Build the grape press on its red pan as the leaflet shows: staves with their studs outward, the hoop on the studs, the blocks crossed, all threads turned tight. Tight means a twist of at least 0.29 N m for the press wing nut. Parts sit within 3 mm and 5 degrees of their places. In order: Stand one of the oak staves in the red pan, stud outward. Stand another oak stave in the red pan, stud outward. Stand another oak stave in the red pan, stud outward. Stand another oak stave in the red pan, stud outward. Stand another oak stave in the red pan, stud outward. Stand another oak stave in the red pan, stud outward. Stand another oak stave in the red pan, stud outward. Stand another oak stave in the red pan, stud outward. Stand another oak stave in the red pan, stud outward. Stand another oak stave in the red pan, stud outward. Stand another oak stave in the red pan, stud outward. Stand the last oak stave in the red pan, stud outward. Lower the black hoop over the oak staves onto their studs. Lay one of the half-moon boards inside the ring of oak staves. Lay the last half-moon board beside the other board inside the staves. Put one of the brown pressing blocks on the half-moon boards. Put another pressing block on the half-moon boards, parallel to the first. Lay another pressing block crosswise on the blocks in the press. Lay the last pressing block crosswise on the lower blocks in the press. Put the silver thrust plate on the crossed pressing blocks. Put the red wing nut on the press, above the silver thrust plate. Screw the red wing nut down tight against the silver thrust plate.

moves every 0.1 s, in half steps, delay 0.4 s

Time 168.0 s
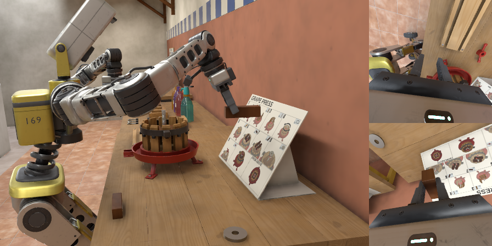C513 R533548485543590502495500600027e473526429 L422561605500600500599500515033e375530654

R413470595500494503500e516434565
R417470600e507422573
R418474601502496501500e497418581
R420482602500496500500e497430591
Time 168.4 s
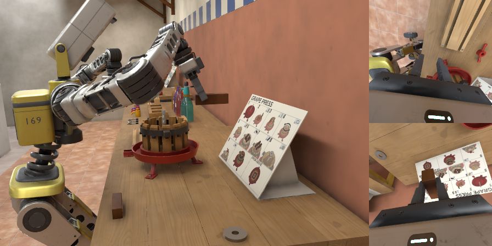C513 R514541499543590503493500600027e475519435 L422561605500600500599500515033e375530654

R420494602500496500500e499444598
R424518598502496501500e499462598
R431544589502496501500
R452580564
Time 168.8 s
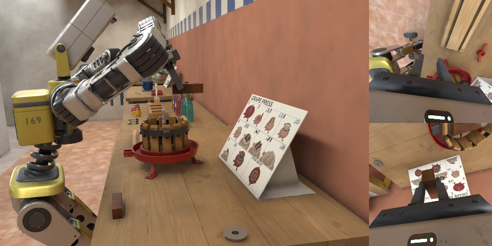C513 R493534522542591504489500599027e477504450 L422561605500600500599500515033e375530654

R471608538
R487616515502498501500
R496606505
R499582502
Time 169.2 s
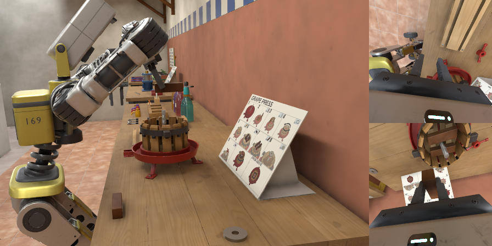C513 R477537542542591505486501599027e476494471 L422561605500600500599500515033e375530654

R498558499
R498536499
R500520500e502502504
R500508500
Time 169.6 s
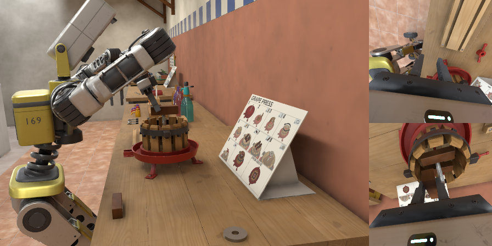C513 R473560547542591506486500599027e481501480 L422561605500600500599500515033e375530654

hold
hold
hold
R499506504
